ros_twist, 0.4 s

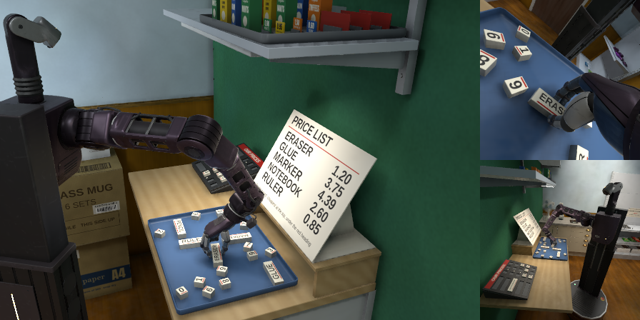R 84 -480 25, 0 0 -100, -33 94 0, 21, tips 13 22 104, 20 56 106, 6 57 105, -8 34 52, -18 33 47. Base. Camera -894 -723 758, 90 16 -40, 18 -98 1

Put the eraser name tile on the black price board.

twist: {linear: {x: 0.101, y: 0.039, z: 0.111}, angular: {x: 0.03, y: 0.00, z: -0.36}}
gripper: {position: 0.007}
thumb: {thumb_x: 0.000, thumb_y: 0.000, thumb_z: 0.000}
index: {index_x: 0.000, index_y: 0.000, index_z: 0.000}
middle: {middle_x: 0.000, middle_y: 0.000, middle_z: 0.000}
ring: {ring_x: 0.000, ring_y: 0.000, ring_z: -0.005}
little: {little_x: -0.001, little_y: 0.000, little_z: -0.005}
cmd_vel: {linear: {x: 0.000, y: 0.000}, angular: {z: 0.000}}
